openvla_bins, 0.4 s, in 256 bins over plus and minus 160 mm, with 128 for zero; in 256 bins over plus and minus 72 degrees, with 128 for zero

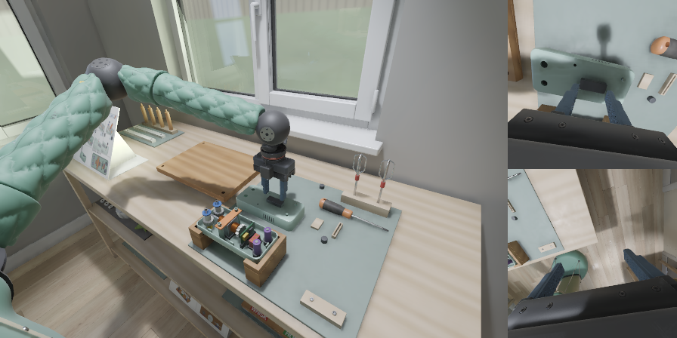R 324 111 222, 7 84 54, 74 32 -59, 110. L 62 70 737, 7 84 54, 80 28 -54, 49. Base. Camera 553, -7 -84 -54

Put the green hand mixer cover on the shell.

128 128 128 128 128 128 255 128 128 129 128 128 127 156 128 128 128
